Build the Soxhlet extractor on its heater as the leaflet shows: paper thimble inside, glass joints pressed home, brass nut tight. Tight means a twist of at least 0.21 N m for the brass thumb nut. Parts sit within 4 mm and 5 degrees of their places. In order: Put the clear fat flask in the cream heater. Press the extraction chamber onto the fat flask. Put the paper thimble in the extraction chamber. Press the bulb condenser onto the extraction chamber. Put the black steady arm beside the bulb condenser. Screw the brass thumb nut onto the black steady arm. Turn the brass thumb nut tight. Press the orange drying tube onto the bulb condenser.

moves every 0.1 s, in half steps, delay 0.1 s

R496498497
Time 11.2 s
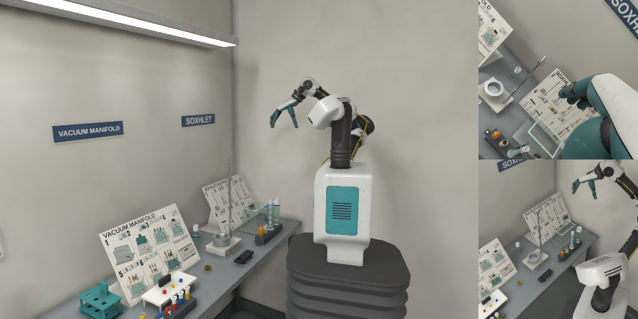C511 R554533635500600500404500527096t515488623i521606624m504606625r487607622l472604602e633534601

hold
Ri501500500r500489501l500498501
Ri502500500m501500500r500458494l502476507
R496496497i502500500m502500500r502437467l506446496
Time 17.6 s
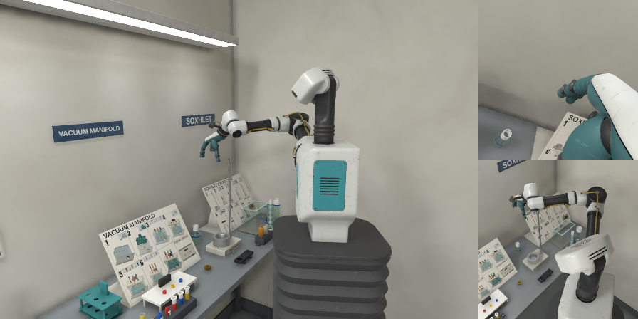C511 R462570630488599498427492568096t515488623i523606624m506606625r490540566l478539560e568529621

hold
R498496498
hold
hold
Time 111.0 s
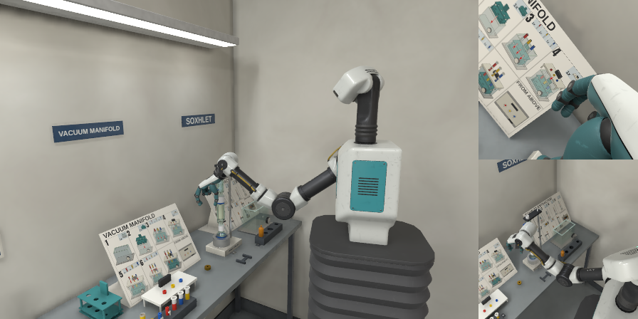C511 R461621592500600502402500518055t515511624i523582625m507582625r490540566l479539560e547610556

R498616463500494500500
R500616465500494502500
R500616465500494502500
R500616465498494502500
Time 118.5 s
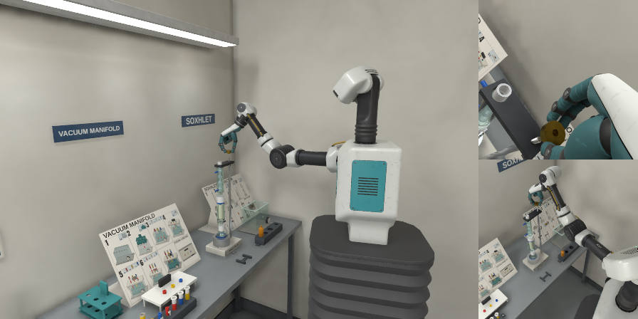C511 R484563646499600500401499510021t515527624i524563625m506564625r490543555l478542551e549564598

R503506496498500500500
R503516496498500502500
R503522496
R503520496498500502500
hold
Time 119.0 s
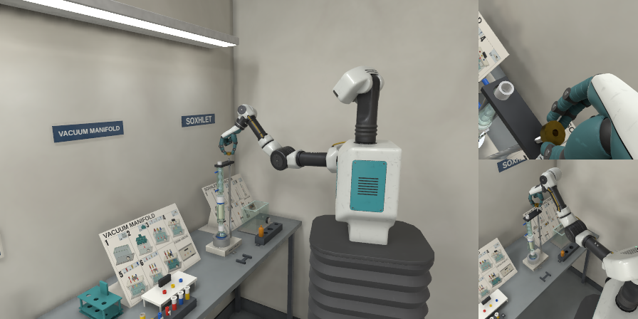C511 R484566646499600499401499510021t515527624i524563625m506564625r490543555l478542551e550566599

R503502496
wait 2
R503498496
R503500496
R502504498
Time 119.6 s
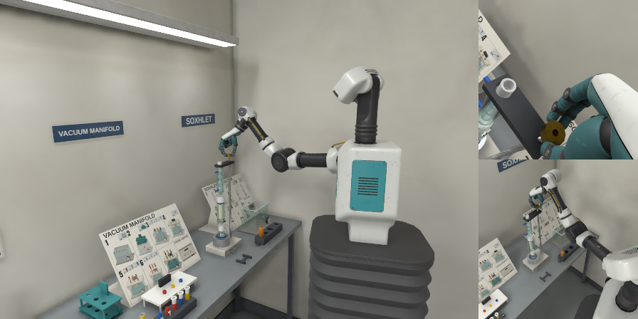C511 R484568646499600498401499510021t515527624i524563625m506564625r490543555l478542551e550568599

R503506496
R503508496
R503508496
R503508496
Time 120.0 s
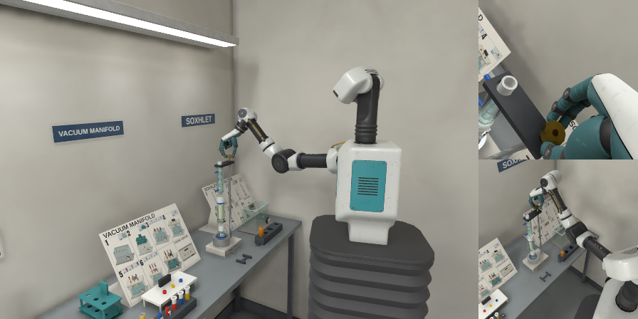C511 R485570647499600498401499510021t515527624i524563625m506564625r490543555l478542551e551570599

R503508496
R503508496
R503508496
R503506496
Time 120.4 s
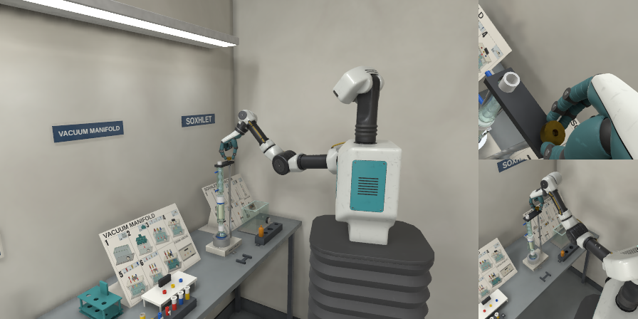C511 R485572647499600498401499510021t515527624i524563625m506564625r490543555l478542551e552571599

R503496496
hold
hold
hold
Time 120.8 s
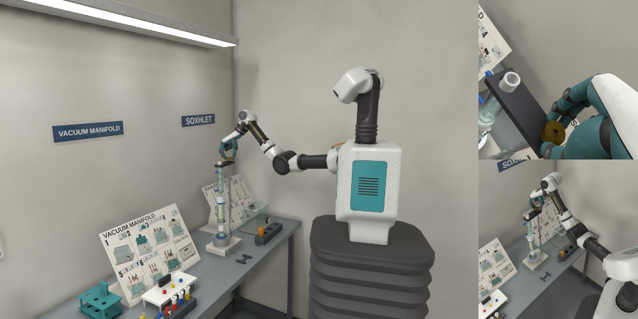C511 R485572647499600498401499510021t515527624i524563625m506564625r490543555l478542551e552571599

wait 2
R509496495502500498500t500507499i499496499m500496499
R519498497504500499500t500501500i500499500m500499500
R532498512504500499500t500498500i500502500m500502500
R542498526t500495500i500503499m500503499
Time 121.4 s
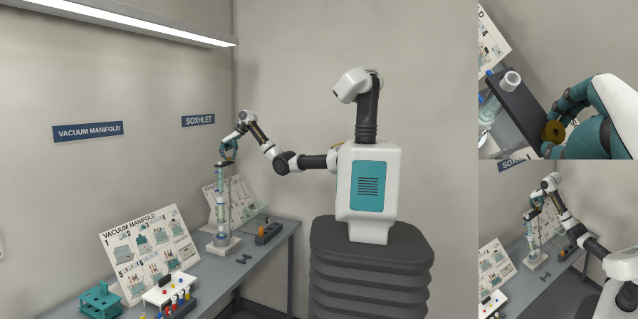C511 R485572646499600499401499510023t515527624i524565626m506566626r490543555l478542551e552572600

R547498533t500494500i499504499m500504499r500499502l500499501
R545500524500500498500t500497500m500503499r500496504l501497503
R537500507i497490498r500499505l501498505
R527500482i499485498m501500500r500499503
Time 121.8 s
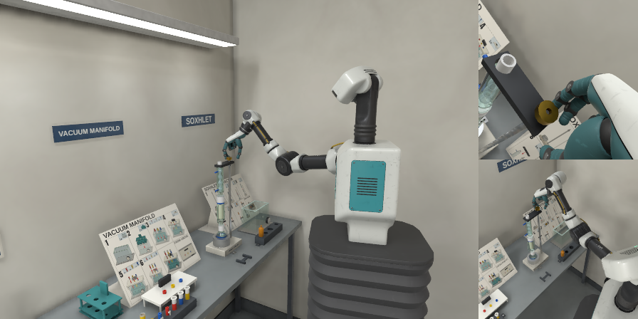C511 R492572652499600500401499510040t515522624i524583626m506571625r490541558l478539553e558573604

R512498457i500485498r500501504l500500502
R496496442i500489498r500500504l500500502
R479496435
R470500442i502503501r500500502l501500502
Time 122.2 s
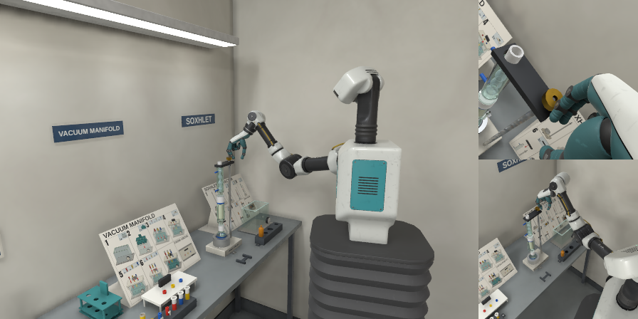C511 R495572648499600500401499511029t515522624i521563623m506571625r490541563l478539556e560577604

R462504453i502504502m501506502r500500502
R460508471i502505502m502513504l500500502
R467508500i501505501m502517505r500499501
R479508525m502518506l500500501
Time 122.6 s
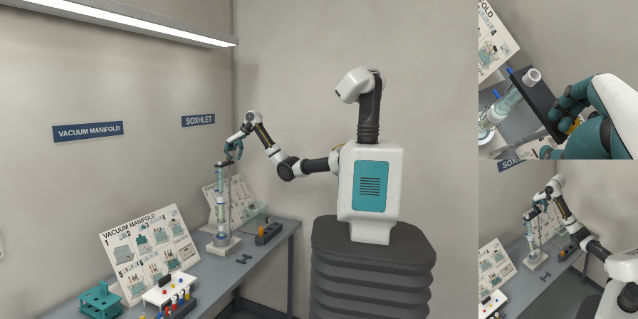C511 R489572639499600501401499510028t515522624i524568625m506563622r490541566l479539559e554578599

R498504544m501512503
R514496547m499499500
R525492541m499494498
R532492536i499498500
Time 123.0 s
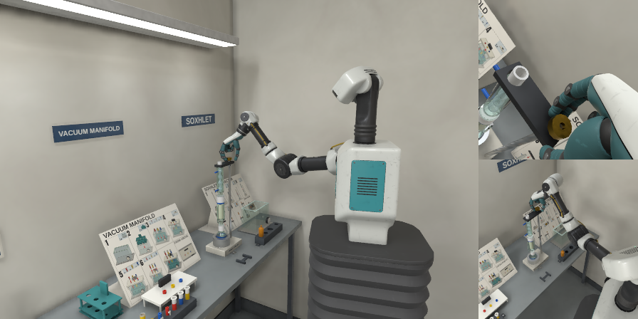C511 R487573646500600499400500510038t515522624i525573625m507578627r490540566l478539559e554574601

R534494524i498492499m500496499
R535496510i497487499
R529496487i498483498
R520496465i499482498
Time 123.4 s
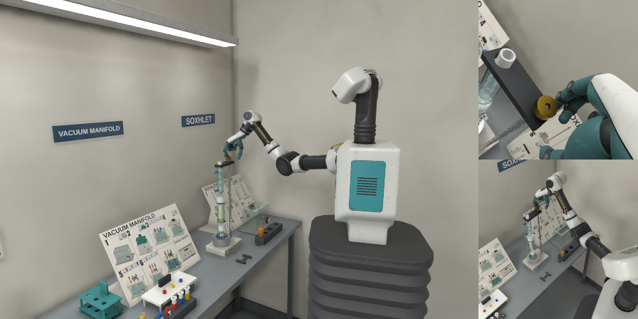C511 R492573652499600500401499510040t515522624i524582626m507572625r490540566l478539559e558573604

R501494447i500489498
R487494437
R472498440i501501501
R463502447i501504501m501504501
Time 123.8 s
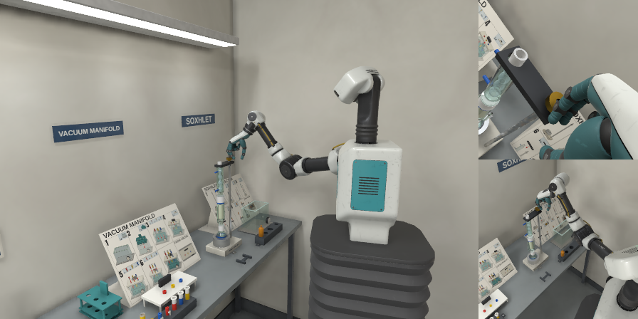C511 R495572647499600501401499512028t515522624i522562623m505568624r490540566l478539559e560578604

R460506463i501506501m501511504
R464508486i501506501m502516506
R475508514i501505501m502519506
R489508539m501519506
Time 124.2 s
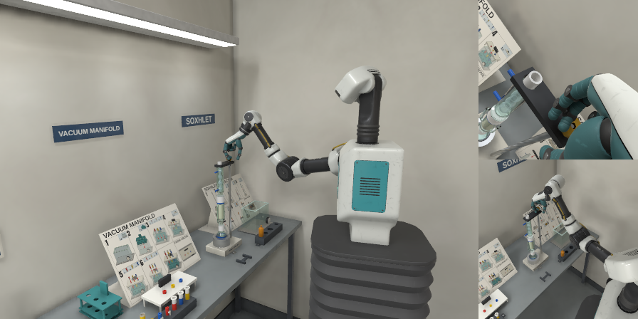C511 R489572639499600501401499510027t515522624i523569625m506561622r490540566l478539559e555578600

R507502550i500501500m500510502
R520496548m499499500
R528492535m499494499
R534492528i498494499m499492498
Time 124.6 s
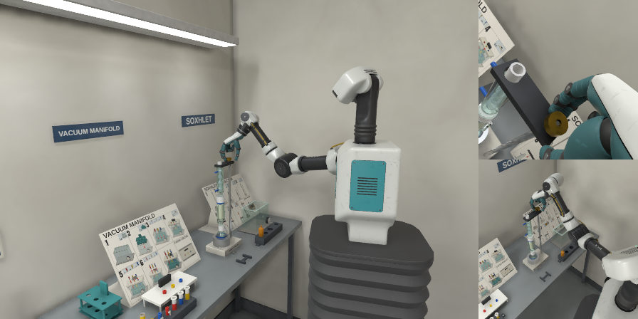C511 R488573648500600499400500509041t515522624i526579626m507578627r490540566l478539559e555573602

R534494512i498489499
R532496493i498485498
R521496471i499484498
R506494452i500489498
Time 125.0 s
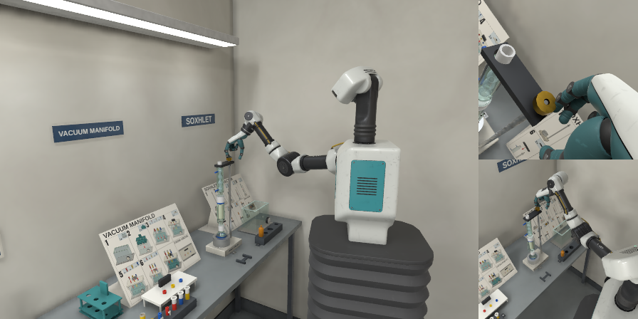C511 R494573652500600500401500511035t515522624i522573625m506572625r490540566l478539559e560575605

R490494439i501494499
R476498439
R467502445i502504502
R460504452i501505502m501508503
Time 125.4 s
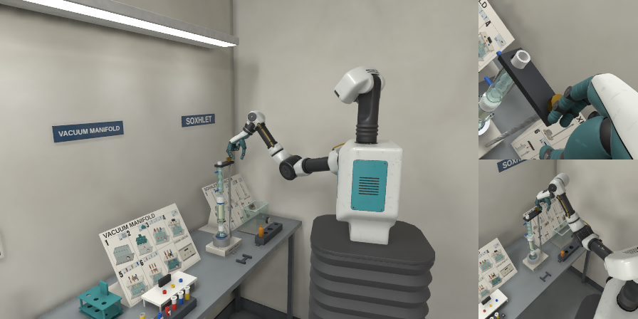C511 R494572645499600501401499512025t515522624i523564624m504562622r490540566l478539559e558579602

R462506475i501506501m502514505
R469508503i500505500m502517506
R483506529i500503500m502520506
R498506546m501518505
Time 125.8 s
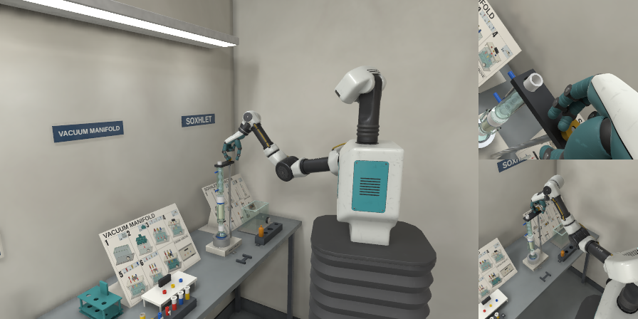C511 R488572640499600500400499510032t515522624i524571625m507569624r490540566l478539559e554577599

R506500538
Rm499496499
Rm499491498
hold
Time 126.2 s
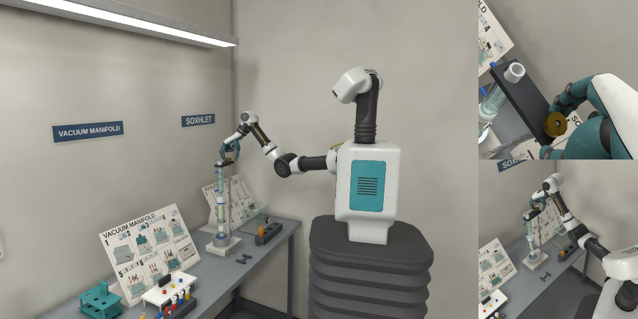C511 R488573647500600500400500510039t515522624i525575626m507578627r490540566l478539559e554574601

Ri498495499m499495499
R503494509i498494499
R501494531i499493499m500494498
R511494541i499493499
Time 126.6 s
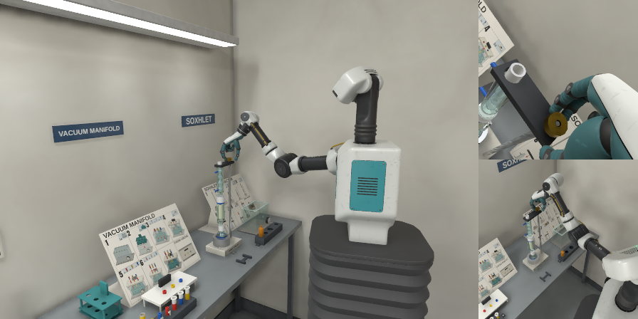C511 R487573647500600500400500510037t515522624i524575626m506573626r490540566l478539559e554572601

R531496530i499492499m500499500
R543496508i499492499m500501501
R540496483
R523494463m500501500
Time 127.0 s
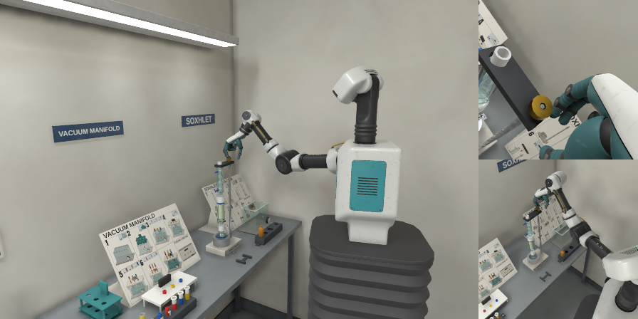C511 R492573653500600500401500510032t515522624i523569625m506570625r490540566l478539559e557572604

R506496452i500502500
R491496446i501504501
R480498442i502507501
R469500446i502509502
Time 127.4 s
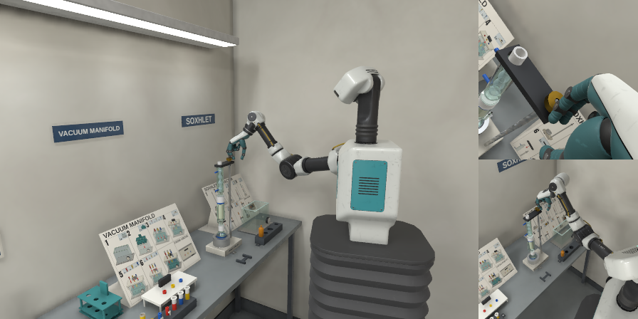C511 R495573647499600501401499511029t515522624i522563624m505570625r490540566l478539559e560578604

R461504455i502509501m501507502
R462506475i501503501m502512505
R470506499m502516506
R480504523i499498500m502517506
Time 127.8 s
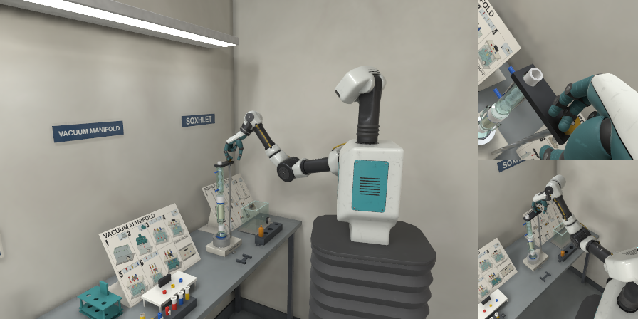C511 R490572639499600501401499510030t515522624i524573626m506561621r490540566l478539559e556579600

R495502542m501512503
R510498546m499501500
R523494543m499496499
R529494533m499494498
